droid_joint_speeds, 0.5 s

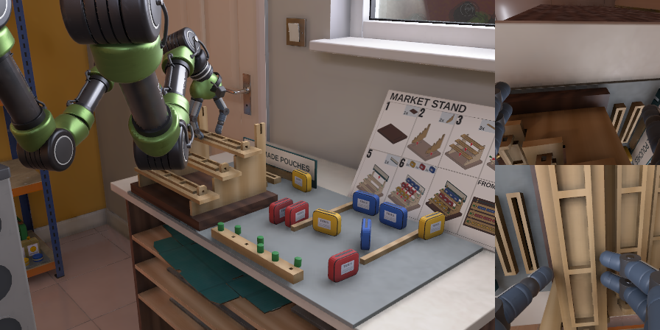R joints -37 35 89 -28 -95 -141, 589 95 1033, -2 0 -100, -98 21 2, 47, tips 0 -34 146, 12 30 147, -12 31 147. L joints 20 19 105 37 -85 158, 608 299 999, 10 -29 -95, 95 -26 18, 126, tips 0 75 145, 12 -74 147, -12 -74 147. Torso joints 646. Base. Camera -421 -873 1419, 73 60 -33, 63 -78 -3

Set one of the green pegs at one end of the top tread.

[0.17, 0.06, 0.08, 0.17, -0.21, 0.39, 0.65, 0.000, 0.002, 0.000, 0.000, 0.000, 0.000, 0.000, 0.001, 0.000, -0.03, -0.08, 0.17, 0.02, -0.09, -0.03, 0.24, 0.000, -0.041, 0.001, 0.000, 0.042, 0.001, 0.000, 0.042, 0.001, 0.000, 0.000, 0.000, 0.000]
